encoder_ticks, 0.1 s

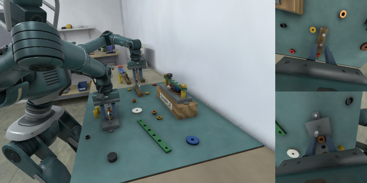R joints 110 17 -116 117 -80 65 -19, 340 -32 33, 0 0 -100, -93 -38 0, 33. L joints 123 62 -124 111 -77 81 -24, 420 303 100, 0 0 -100, -93 -38 0, 25. Torso joints 346. Base. Camera 595 -593 384, -19 91 -37, 98 17 -8
3302,2247,732,3382,1133,2782,1833,33,3446,2750,641,3310,1169,2971,1773,25,346,0,0,2048

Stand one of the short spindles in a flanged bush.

3304,2249,735,3382,1137,2786,1830,38,3445,2750,641,3310,1168,2971,1773,25,346,0,0,2048
